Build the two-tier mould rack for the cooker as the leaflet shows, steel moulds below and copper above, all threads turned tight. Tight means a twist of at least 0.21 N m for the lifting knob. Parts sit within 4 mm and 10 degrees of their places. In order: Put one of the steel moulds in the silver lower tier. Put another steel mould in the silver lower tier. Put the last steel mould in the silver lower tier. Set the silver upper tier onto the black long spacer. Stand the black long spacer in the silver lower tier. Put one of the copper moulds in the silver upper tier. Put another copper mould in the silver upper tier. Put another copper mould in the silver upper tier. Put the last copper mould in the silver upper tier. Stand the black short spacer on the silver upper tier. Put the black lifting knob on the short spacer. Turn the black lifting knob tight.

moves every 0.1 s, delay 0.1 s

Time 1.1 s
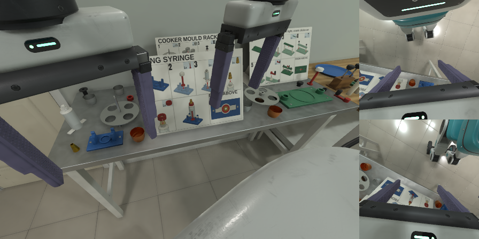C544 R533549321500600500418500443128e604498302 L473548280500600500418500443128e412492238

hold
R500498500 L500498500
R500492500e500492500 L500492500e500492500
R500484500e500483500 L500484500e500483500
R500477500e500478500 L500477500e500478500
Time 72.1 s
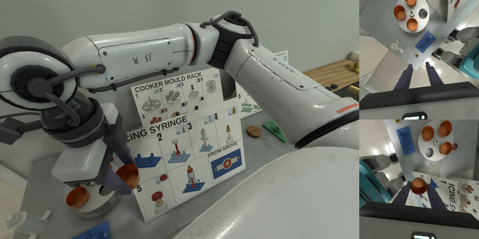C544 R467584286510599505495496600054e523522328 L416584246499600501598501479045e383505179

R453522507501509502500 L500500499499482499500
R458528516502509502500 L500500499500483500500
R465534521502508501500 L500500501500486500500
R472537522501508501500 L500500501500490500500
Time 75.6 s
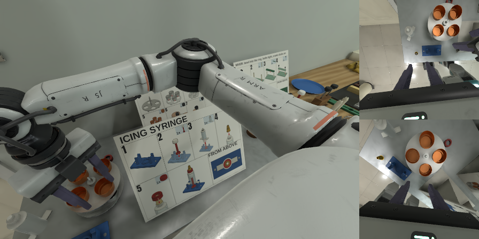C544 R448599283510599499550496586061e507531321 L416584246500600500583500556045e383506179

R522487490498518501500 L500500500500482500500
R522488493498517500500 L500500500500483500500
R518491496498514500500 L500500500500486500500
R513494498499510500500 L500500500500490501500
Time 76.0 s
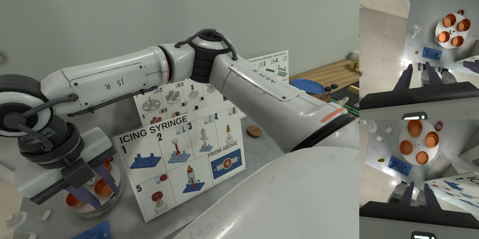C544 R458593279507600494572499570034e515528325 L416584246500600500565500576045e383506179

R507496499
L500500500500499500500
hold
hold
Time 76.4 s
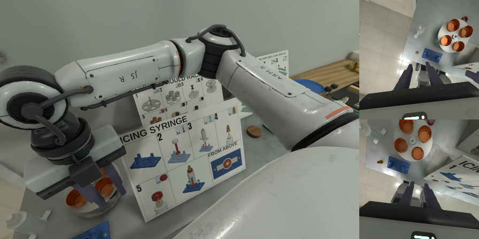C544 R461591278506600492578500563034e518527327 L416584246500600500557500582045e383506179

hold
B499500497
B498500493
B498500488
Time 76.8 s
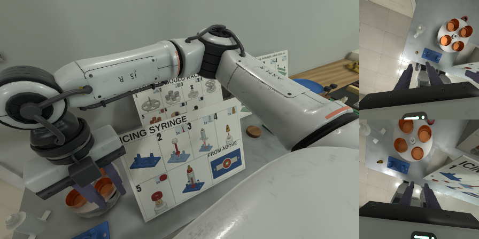C544 R461591278507599492577500563034e518527327 L416584246500600500557500582045e383506179

B498500483
B497500479
R500500501500501500500 B496500474
R501500500 B495500469
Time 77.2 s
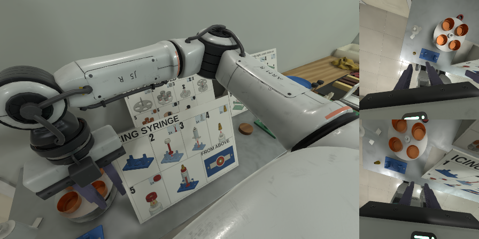C544 R461591278507599492578500563034e517527327 L416584246500600500557500582045e383506178

B494500464
B493500460
B493501456
B492501452
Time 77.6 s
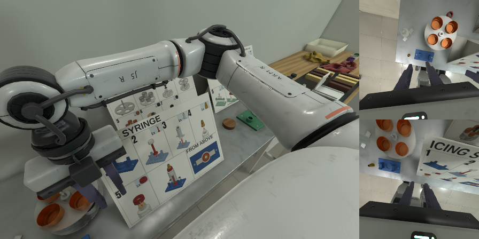C544 R461591278507599492578500563034e516527327 L416584246500600500557500582045e383506178

R500500501 L500500501 B491500447
B491500443
B491501440
B490501437
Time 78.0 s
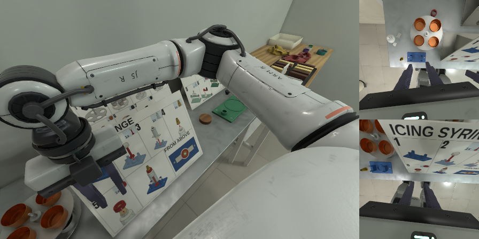C544 R461591279507599492578500563034e515527328 L416584246500600500557500582045e383506177

B489501434
B489500430
B489500427
B488501425
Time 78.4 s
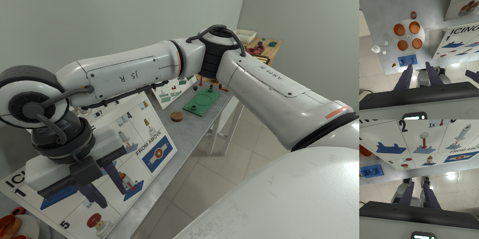C544 R461591279507599492578500563034e515527328 L416584247500600500557500582045e384506177

B487501423
B487501421
B487501419
B487501417
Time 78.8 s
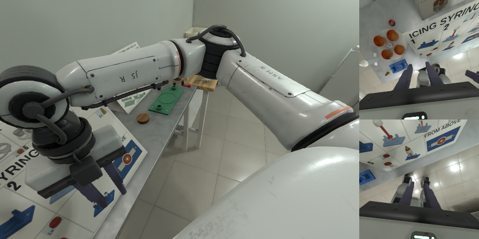C544 R461591279507599492578500563034e514527328 L416584247500600500557500582045e384506176

L500500500 B487501415
B486501415
B486501414
B486501414
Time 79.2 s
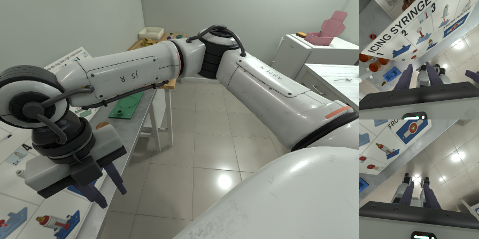C544 R461591279507599492578500563034e514527328 L416584247500600500557500582045e384506176

B486501414
B486501414
B487501414
B487501415
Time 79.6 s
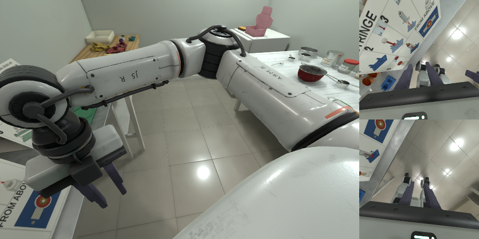C544 R461591279506599492578500563034e514527328 L416584247500600500557500582045e384506176

B486501416
B486501417
B487501418
B488501420
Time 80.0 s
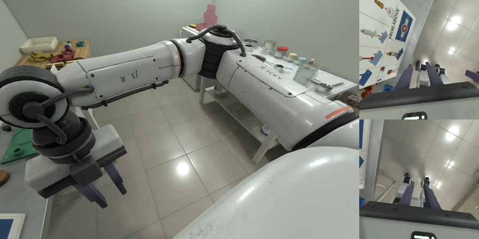C544 R461591279506599492578500563034e514527328 L416584247500600500557500582045e384506177

B488501422
B488501425
B488501427
B488501430
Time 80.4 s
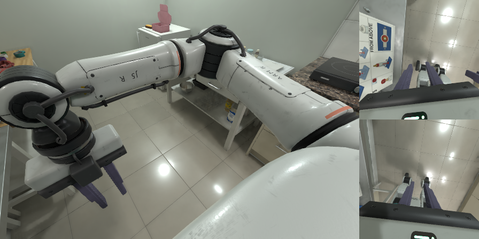C544 R461591279506599492578500563034e515527328 L416584247500600500557500582045e384506177

B489501433
B490501436
B491500440
B491500444
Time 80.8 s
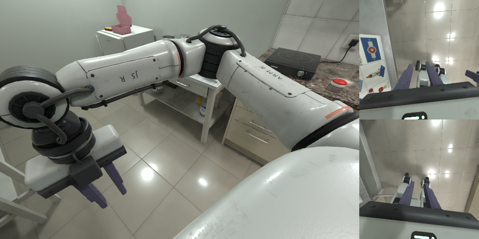C544 R461591279507599492578500563034e516527328 L416584247500600500557500582045e384506177

B491500447
B492501451
B493501455
B494500460
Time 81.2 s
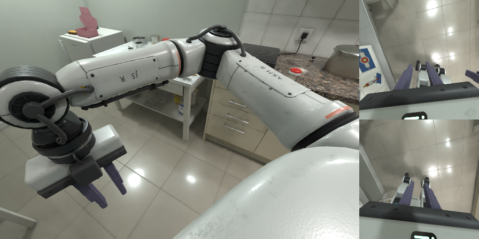C544 R461591279506599492578500563034e516527328 L416584247500600500557500582045e383506178

B494500464
B495500469
R500500499 L500500499 B496500473
B497500478
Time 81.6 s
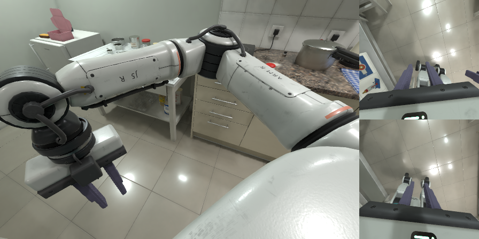C544 R461591279507599492578500563034e517527327 L416584247500600500557500582045e383506179

B497500483
R499500500 L500500499 B498500488
B499500492
hold
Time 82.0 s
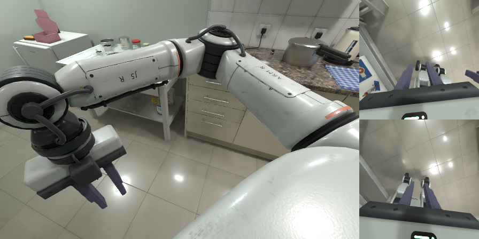C544 R461591278507599492578500563034e518527327 L416584246500600500557500582045e383506179

B503500502
B508500508
B514500513
B519500517
